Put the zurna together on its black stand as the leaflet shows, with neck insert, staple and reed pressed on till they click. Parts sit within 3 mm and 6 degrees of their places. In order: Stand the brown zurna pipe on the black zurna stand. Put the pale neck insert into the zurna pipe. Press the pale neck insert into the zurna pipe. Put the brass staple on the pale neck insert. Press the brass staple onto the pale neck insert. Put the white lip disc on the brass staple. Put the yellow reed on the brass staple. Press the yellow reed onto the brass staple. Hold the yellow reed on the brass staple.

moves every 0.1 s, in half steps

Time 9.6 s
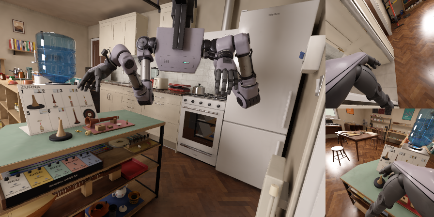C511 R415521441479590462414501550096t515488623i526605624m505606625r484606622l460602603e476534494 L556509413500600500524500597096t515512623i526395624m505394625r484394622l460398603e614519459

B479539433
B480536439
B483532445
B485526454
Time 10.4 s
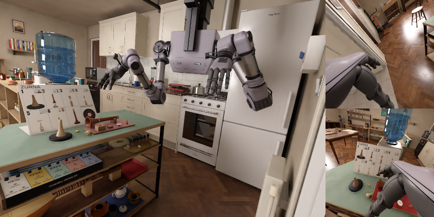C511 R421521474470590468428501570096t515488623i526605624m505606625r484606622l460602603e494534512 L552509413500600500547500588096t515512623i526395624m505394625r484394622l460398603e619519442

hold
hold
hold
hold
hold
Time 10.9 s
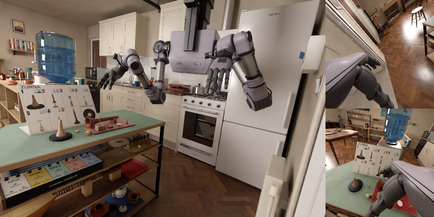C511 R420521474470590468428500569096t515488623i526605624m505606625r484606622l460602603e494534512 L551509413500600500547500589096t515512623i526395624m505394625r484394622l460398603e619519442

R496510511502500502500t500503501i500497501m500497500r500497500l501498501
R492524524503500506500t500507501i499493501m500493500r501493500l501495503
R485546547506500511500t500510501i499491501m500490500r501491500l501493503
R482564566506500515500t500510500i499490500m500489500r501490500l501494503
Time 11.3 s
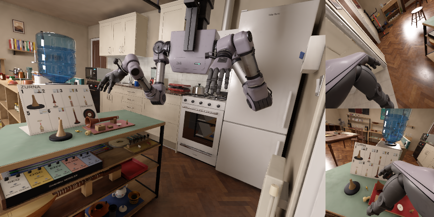C511 R418527481465589471428494569085t515497624i525596626m505598625r485598622l462596606e495537520 L551509413500600500547500588096t515512623i526395624m505394625r484394622l460398603e619519442

R478576578507498517500t500510500i499491500m500490500r501490500l501494503
R477580585505496517500t500510500i499490500m500490500r501489500l501494503
R476584589503494518500t500511500i499490500m500490500r501489500l502492502
R475582587502494516500t500511500i499490500m500489500r501489500l502491501
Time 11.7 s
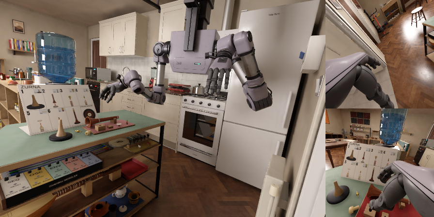C511 R413543498455585472427483567059t515510624i524583626m505584625r486584622l464585610e496541551 L551509413500600500547500588096t515512623i526395624m505394625r484394622l460398603e619518442

R474582589502496514500t500504500i500500499m500499500r500496500l501494500
R472578590502496512500t501517498i500493499m500496499r500496500l501494499
R473574583504496510500t499500500i500497500m500497500l499503499
R477568572505496507500t499500500i500496500m500495500r500497500l500501500
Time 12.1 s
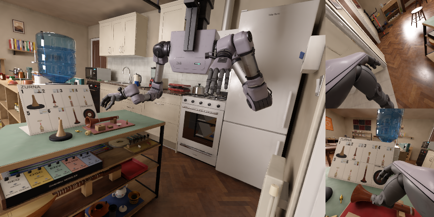C511 R407559516449582473427476564045t515519624i523578625m505579625r486578622l465582609e490533581 L551509414500600500547500588096t515512623i526395624m505394625r484394622l460398603e619518442

R485554549503496506500t500508499i500495500m500497500l501497500
R491544530t500499500i500499500
R496528513t500498500
R499518504
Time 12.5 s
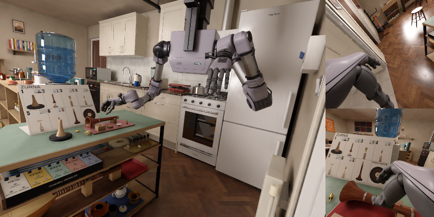C511 R405567521448581472426474563043t515518624i523576625m505577625r487577622l466578609e487529589 L551509413500600500547500588096t515512623i526395624m505394625r484394622l460398603e619519442

hold
hold
hold
hold
R498508498
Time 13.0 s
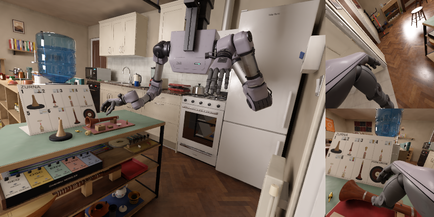C511 R405568521448581473427474563044t515517624i523576625m505577625r487577622l466578609e488529589 L551509413500600500547500588096t515512623i526395624m505394625r484394622l460398603e619519442

R495518497
R493528495502500500500
R491534493
R489538492
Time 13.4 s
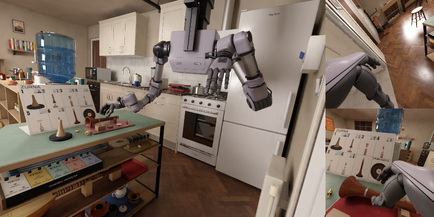C511 R403574520448581473427474563044t515517624i523576625m505577625r487577622l466578609e488530586 L551509413500600500547500588096t515512623i526395624m505394625r484394622l460398603e619519442

R489536494
R491532495
R493526497
R498518498
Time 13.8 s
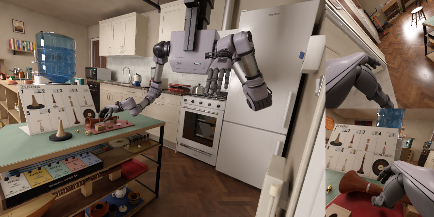C511 R401580519448581473427474563044t515517624i523576625m505577625r487577622l466578609e487532583 L551509413500600500547500588096t515512623i526395624m505394625r484394622l460398603e619519442

R498510498
hold
hold
Rt500501500i500499500m500499500r500498500l500499500
Rt500504500i500495500m500496500r500495500l501496500
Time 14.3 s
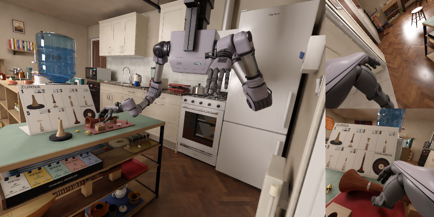C511 R401581519448581473427474563044t515517624i523576625m505577625r487577622l466577609e487532583 L551509413500600500547500588096t515512623i526395624m505394625r484394622l460398603e619519442

Rm500496500r500495500l501496500
Rt500504500i500495500m500496500r500495500l501496500
Rt500503500i500495500m500496500r500495500l501496500
Rt500503500i500496500m500496500r500495500l501496500
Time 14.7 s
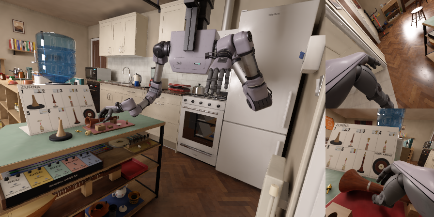C511 R401581519448581473427474563034t515522624i523570625m505571625r487570622l467572609e487532583 L551509413500600500547500588096t515512623i526395624m505394625r484394622l460398603e619519442

Rt500503500i500495500m500496500r500495500l501495500
Rt500503500i500495500m500496500r500495500l501495500
Rt500503500i500495500m500496500r500495500l501495500
Rt500504500i500499500m500496500r500495500l501495500
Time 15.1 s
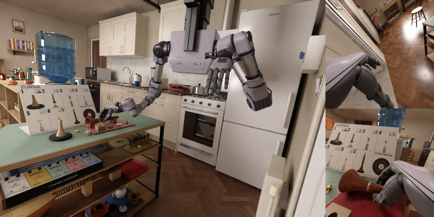C511 R401581519448581473427474563025t515525624i522565625m505566625r488564622l468566610e487532583 L551509413500600500547500588096t515512623i526395624m505394625r484394622l460398603e619519442

Rt500504500i500501500m500496500r500495500l501494500
Rt500499500m500498500r500494500l501494500
Rt501507498i500494498r500498499l501498500
Rt501516495i499490497m500497498r500498499
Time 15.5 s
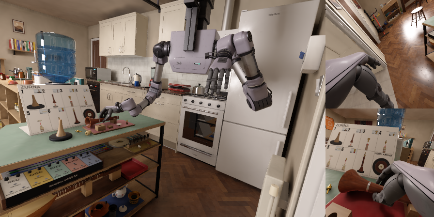C511 R401581519448581473427474563023t515526624i522564625m505564625r488559622l469560610e487532583 L551509413500600500547500588096t515512623i526395624m505394625r484394622l460398603e619519442

Rt502518495r500499499
R500494500t501515496r500498499
R500486500r500497499
R500474500m500496499
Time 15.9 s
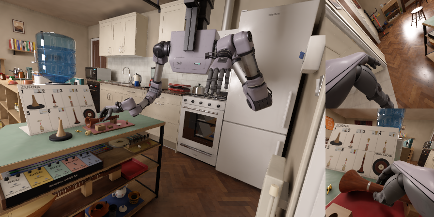C511 R401580519448581473427474563021t515528624i522563625m505564625r488560622l469560610e487532583 L551509413500600500547500588096t515512623i526395624m505394625r484394622l460398603e619519442

R500466500t502515496i499491498r500498499
R500456500t502516496
R500456500t502519495i499489497r500498499
R500462500t502521493i499488496m500495498
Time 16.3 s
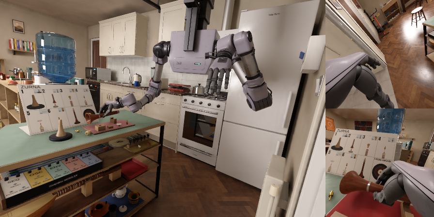C511 R401572519449581473426474563020t515528624i522564625m505564625r488559621l469560610e486531585 L551509413500600500547500588096t515512623i526395624m505394625r484394622l460398603e619519442

R500476500
R500488500
Rt502520494
hold
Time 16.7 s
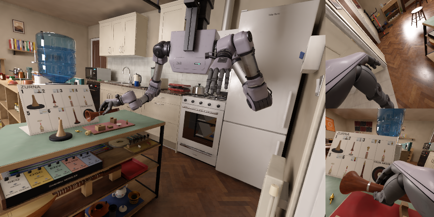C511 R401569519449582473426474563020t515529624i522564625m505564625r488560621l469560610e485530586 L551509413500600500547500588096t515512623i526395624m505394625r484394622l460398603e619519442

hold
R496490488505496503500
R494478475513490506500
R489460453524482510500
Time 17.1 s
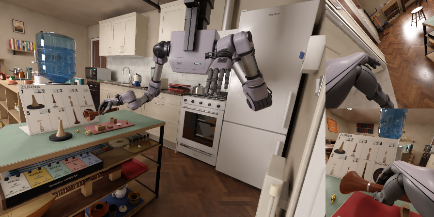C511 R401567517448581475425470559020t515529624i522563625m505564625r488560621l469560610e485531584 L551509414500600500547500588096t515512623i526395624m505394625r484394622l460398603e619519442

R484446438534476513500
R478434426545476515500
R478430425549478515500
R476430425553482512500
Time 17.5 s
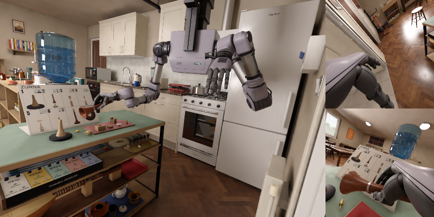C511 R397554503443581490421449535020t515529624i522563625m505564625r488560621l469560610e483536571 L551509413500600500547500589096t515512623i526395624m505394625r484394622l460398603e619519442

R474430427556488507500
R473434429557492501500
R475438429556494495500
R475442429557496489500
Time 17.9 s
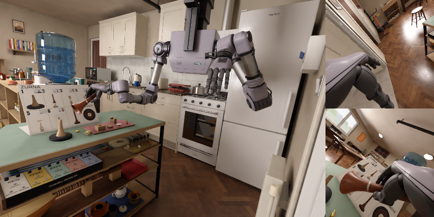C511 R391540490441579519421439506020t515529624i522563625m505564625r488560621l469560610e479539547 L551509413500600500547500589096t515512623i526395624m505394625r484394622l460398603e619519442

R475448429554496483500
R472454427553494477500
R470460428551492474500
R468468426548486470500
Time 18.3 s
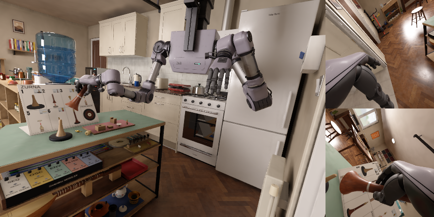C511 R386531476451574546413454482020t515529624i522563625m505564625r488560621l469560610e472534522 L551509413500600500547500589096t515512623i526395624m505394625r484394622l460398603e619519443

R464476429546482469500
R455492434544476471500
R446508440542472471500
R440528451535470476500
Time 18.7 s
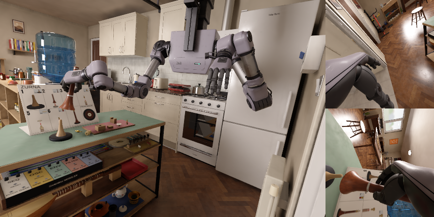C511 R377528463458566562411483458020t515529624i522563625m505564625r488560621l469560610e463524506 L551509413500600500547500588096t515512623i526395624m505394625r484394622l460398603e619519442

R439540463527470480500
R454544481516476487500
R470540491509484493500
R488530498
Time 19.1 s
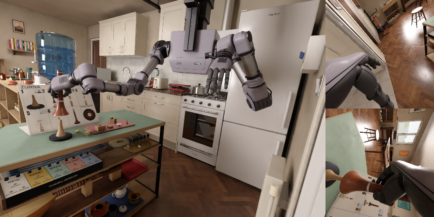C511 R368536458454561565418499443020t515529624i522563625m505564625r488560621l469560610e458519503 L551509413500600500547500588096t515512623i526395624m505394625r484394622l460398603e619519442

R496520499
hold
hold
hold
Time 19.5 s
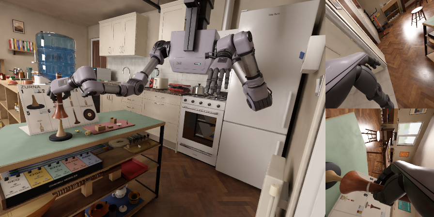C511 R367539457454561564418499442020t515529624i522563625m505564625r488560621l469560610e458520503 L551509413500600500547500588096t515512623i526395624m505394625r484394622l460398603e619519442

R500506500
R500516500
R500534500502500500500
R500548498
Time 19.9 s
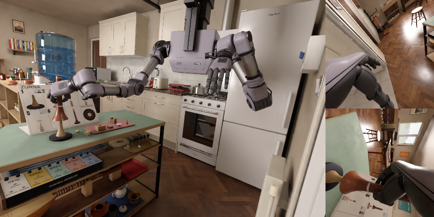C511 R367543457454561565418500442020t515529624i522563625m505564625r488560621l469560610e458520503 L551509413500600500547500588096t515512623i526395624m505394625r484394622l460398603e619519442

R500560498
R500564500
R500564502
R502560500t503520493i499487496r500499500
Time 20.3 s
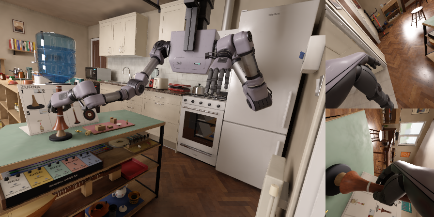C511 R367556457454561565418500442020t515529624i522563625m505564625r488560621l469560610e459520503 L551509413500600500547500588096t515512623i526395624m505394625r484394622l460398603e619519442

R502548500
R500536498
R498524500
R500512498
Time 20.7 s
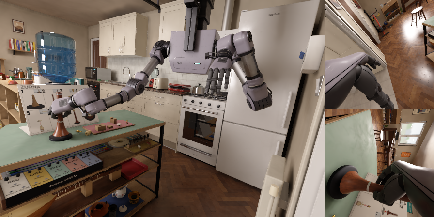C511 R367563457454561565418500442020t515529624i522564626m505564625r488560622l469560610e459520502 L551509413500600500547500588096t515512623i526395624m505394625r484394622l460398603e619519442

R500506500
hold
hold
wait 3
R498502500
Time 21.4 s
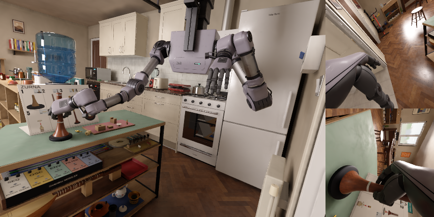C511 R367564457454561565418500442020t515529624i522564626m505564625r488560622l469560610e459520502 L551509413500600500547500588096t515512623i526395624m505394625r484394622l460398603e619519442

R498504500
R500504500t501519494i499486495r500498499
R500502500
R500502500
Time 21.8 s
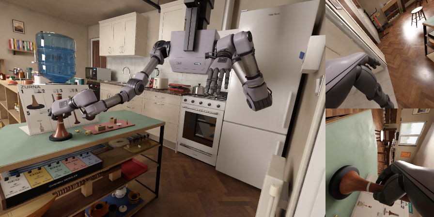C511 R367565458454561565418500442020t515529624i522563625m505564625r488560621l469560610e458519502 L551509413500600500547500588096t515512623i526395624m505394625r484394622l460398603e619519442

Rt501515496i499490497m500496499r500499500
Rt501505499i500497499m500499500
Rt501500500i500501500m500501500r500501500
Rl500501500
Rt500500499i500501500m500501500r500501500l500502500
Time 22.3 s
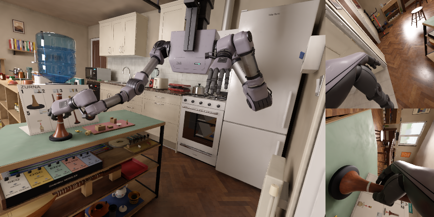C511 R367565458454561565418500442024t515527624i522565626m505566625r488561622l469561610e458519502 L551509413500600500547500588096t515512623i526395624m505394625r484394622l460398603e619519442

Ri500501500m500501500r500501500
Rt500498500i500503500m500503500r500503500l499503500
Rt500494500i501507500m500507500r499509500l498508500
Rt500491500i501508500m500508500r499513500l498511500
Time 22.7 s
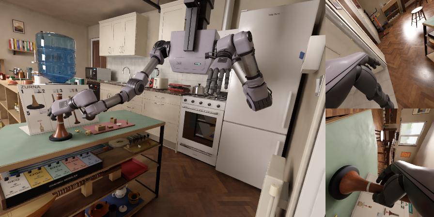C511 R367565457454561565418500442033t515523624i523570626m505571625r487567622l468567610e458519502 L551509413500600500547500588096t515512623i526395624m505394625r484394622l460398603e619519442

Rt500494500m500505500l498509500
Rt500498501l499506500
hold
R502500498
R505498493
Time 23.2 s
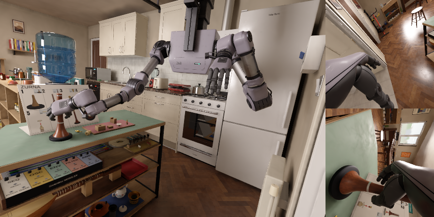C511 R367565457454561565418500442040t515519625i523574626m505574625r487575622l466575610e458519502 L551509413500600500547500588096t515512623i526395624m505394625r484394622l460398603e619519442

R510498486
R520494473
R527494463
R532492457
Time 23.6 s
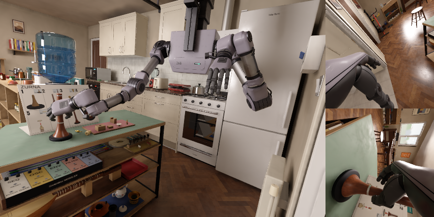C511 R371564452454561565418500442040t515519625i523574626m505574625r487575622l466575610e460518498 L551509413500600500547500588096t515512623i526395624m505394625r484394622l460398603e619519442

R528492459
R523492466
R515494479
R509498491
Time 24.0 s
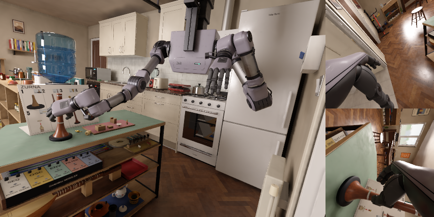C511 R375562446454561565418500442040t515519625i523574626m505574625r487575622l466575610e462515493 L551509413500600500547500588096t515512623i526395624m505394625r484394622l460398603e619519442

hold
hold
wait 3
Rt500497500i500504501m500496498r500499500
Rt500487501i501514502m500483488r501486494l501494499
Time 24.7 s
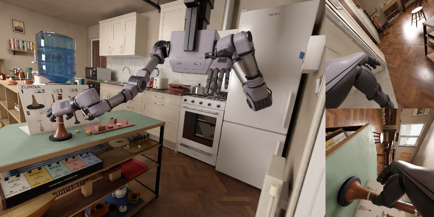C511 R376562445454561565418500442041t515519625i523575626m505573625r487575622l466575610e462515493 L551509413500600500547500588096t515512623i526395624m505394625r484394622l460398603e619519442

Rt500477500i502522501m500471468r502470477l505477490
Rt500474498i502523498m500477459r502469457l507463469
Rt500481497i501516497m500489466r501483455l505472455
Rm500497485r500495474l502488466
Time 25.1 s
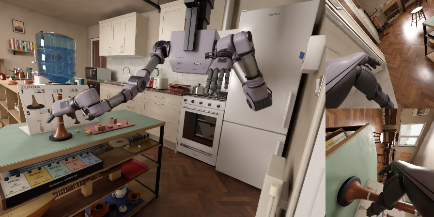C511 R376562445454561565418500442067t515491624i526602625m505544581r489540578l473537578e462515493 L551509413500600500547500588096t515512623i526395624m505394625r484394622l460398603e619519442

Rm500499494r500499491
Rm500500497r500500495l500500495
R502502500t500507502i500498501l500501496
R514506502496506499500t500511501i499495501
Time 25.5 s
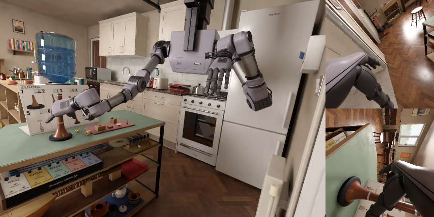C511 R376562445454561565418500442070t515489623i526605625m505543575r489540566l473537561e462515493 L551509413500600500547500588096t515512623i526395624m505394625r484394622l460398603e619519442

R531512505492514499500t500513501i499492501
R556520511486528498500t500511498i499491500
R576526522484540499500t500510493i499491500
R581528538482548501500t500510488i499490495
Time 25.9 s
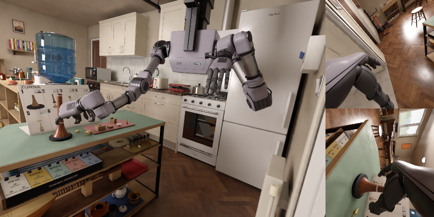C511 R386566448466567566409496458047t515506622i525593626m505543575r489540566l473537559e467517493 L551509413500600500547500588096t515512623i526395624m505394625r484394622l460398603e619519442

R569528552482552503500t500510486i499490491
R545532570480556501500t500510491i499490487
R523534581478556501500t500504496i499491489
R500538587478550501500t500503499i500496493
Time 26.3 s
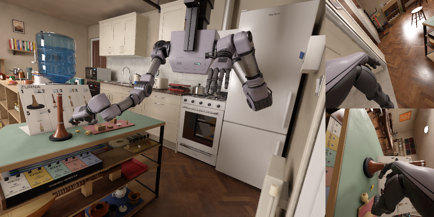C511 R398573461490577563400491495028t515518609i524578612m505543575r489540566l473537559e471523498 L551509413500600500547500588096t515512623i526395624m505394625r484394622l460398603e619519442

R486542581480542501500t501502500i500496498
R483542561484530501500t500502500i500499500
R487536534492518501500t500505499i500497499m500500499
R496528513496508501500t500501500i500498500
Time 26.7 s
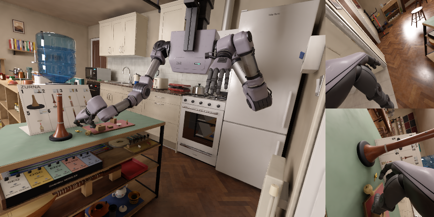C511 R396581473503584555402491518024t515520608i523575610m505543574r489540566l473537559e468526505 L551509414500600500547500588096t515512623i526395624m505394625r484394622l460398603e619519442

R499518504t500502499i500497499
R500508502t500498500i500499500
Rm500500501
hold
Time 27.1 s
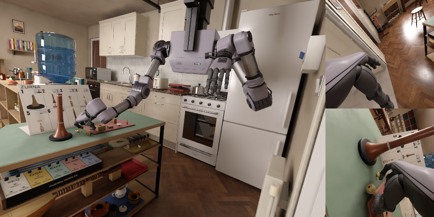C511 R395584474503584554402491519023t515520608i523572609m505543574r489540566l473537559e467525505 L551509413500600500547500588096t515512623i526395624m505394625r484394622l460398603e619519442

hold
R500508500
R500514502
R501524506
R501530508500498500500
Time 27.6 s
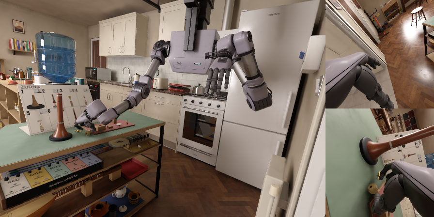C511 R396586474503584554402491519023t515520608i523573609m505543575r489540566l473537559e467525505 L551509413500600500547500588096t515512623i526395624m505394625r484394622l460398603e619519442

R502532510
R499526508
R499518504
R498510502
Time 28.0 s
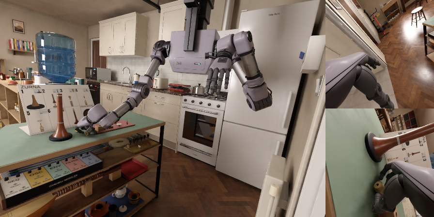C511 R395592476503584555402491518023t515520608i523573609m505543575r489540566l473537559e467525504 L551509413500600500547500588096t515512623i526395624m505394625r484394622l460398603e619519442

hold
hold
Rt500502500i500499500
Rt500506500i499495500
hold
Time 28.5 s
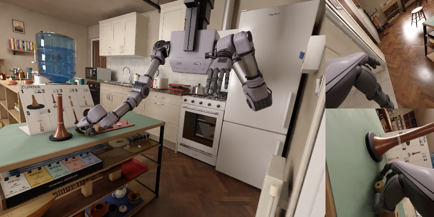C511 R395592476503584554402491518020t515522608i523571609m505543575r489540566l473537559e467525504 L551509413500600500547500588096t515512623i526395624m505394625r484394622l460398603e619519442

Ri499495500
Ri499495500
Ri499495500
Rt500501500i500495500
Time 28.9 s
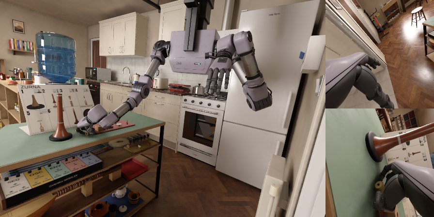C511 R395592476503584554402491518014t515525608i522564610m505543575r489540566l473537559e467525504 L551509413500600500547500588096t515512623i526395624m505394625r484394622l460398603e619519442

Rt500500499i500499499m500500499
Rt501504498i500497498m500500497r500500498l500500498
Rt501507498i500495497r500500497
Rt501507498i500494497m500500497r500500497l500500497
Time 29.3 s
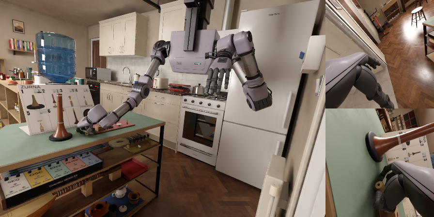C511 R395592476503584554402491518012t516526608i522563609m505543572r489540564l473537558e467525504 L551509413500600500547500588096t515512623i526395624m505394625r484394622l460398603e619519442

R500494500t501508498i500492497m500500497r500500497
R500484500m500500497r500500497l500500498
R500472500t501508498m500500497r500500497l500500498
R500462500m500500497r500501497l500500498
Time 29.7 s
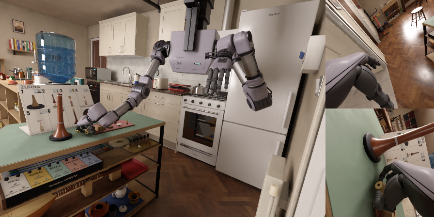C511 R395589476503584554402491518011t515527608i522562609m505543568r489540560l473537555e467526506 L551509413500600500547500588096t515512623i526395624m505394625r484394622l460398603e619519442

R500464500m500500497r500501497l500501498
R500472500
R500486502t501509497m500500497r500501498l500501498
hold
